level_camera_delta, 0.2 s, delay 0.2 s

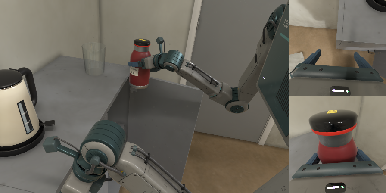R 7 408 995, -66 35 67, 71 0 70, 100. L -140 486 330, -42 90 8, 19 0 98, 110. Camera 1429, 4 51 86, 100 -8 0

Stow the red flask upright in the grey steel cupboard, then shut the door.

R501547499500500500490 L501548499500500500500
